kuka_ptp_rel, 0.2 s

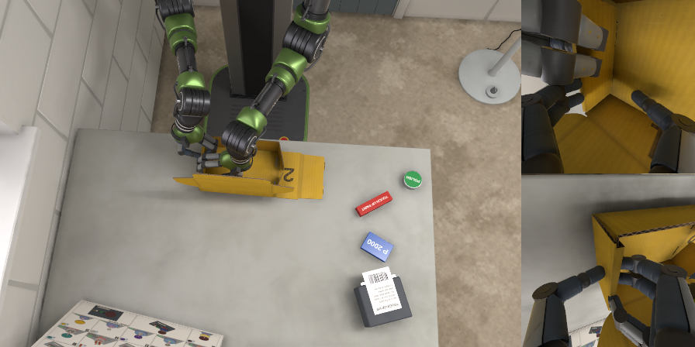R joints -17 -5 106 -25 -90 -72, 486 -113 45, 30 34 -89, -10 94 32, 9, tips 0 -12 130, 12 14 131, -12 14 131. L joints -26 15 82 -3 -91 -62, 534 -81 51, 12 -64 -76, 5 77 -64, 66, tips 0 41 140, 12 -42 140, -12 -41 141. Torso joints 750. Base. Camera 969 108 1435, -30 -3 -95, -8 100 -1

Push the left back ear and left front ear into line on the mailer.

R: GRIP(0.0)
R: SET_thumb({thumb_x 0.0, thumb_y 5.9, thumb_z -6.5})
R: SET_index({index_x 0.0, index_y -11.0, index_z -4.7})
R: SET_middle({middle_x 0.0, middle_y -11.3, middle_z -5.1})
L: GRIP(50.5)
